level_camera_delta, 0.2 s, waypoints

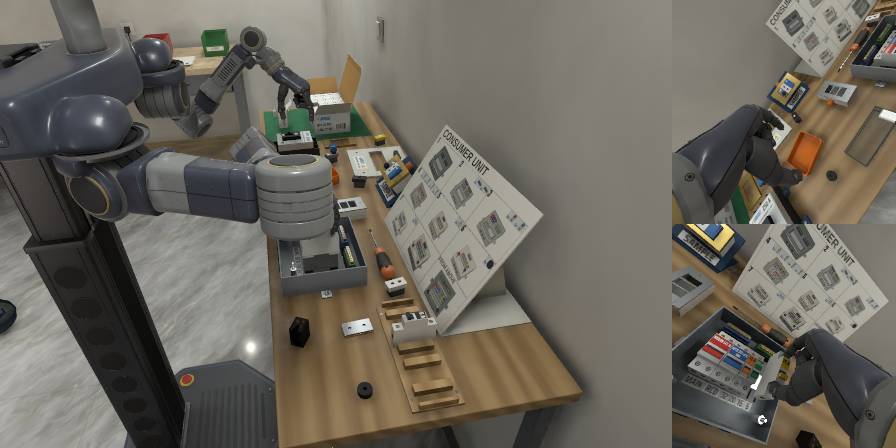R -54 527 755, 1 100 -1, 99 0 16, 25, tips 15 20 124, 16 74 125, 6 45 63, -10 43 56, -22 42 51. L -129 431 1212, 0 100 0, -97 0 26, 49, tips 15 -3 124, 15 -91 126, 6 -44 74, -10 -40 66, -21 -39 60. Base. Camera 656, -2 56 83, 100 4 0

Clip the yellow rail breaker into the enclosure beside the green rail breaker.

R499524500500500500485t502522495i502478495m500500500r500500500l501499501 L500500499500500500499t500500500i500500500m500500500r500500500l500499500 B500500500
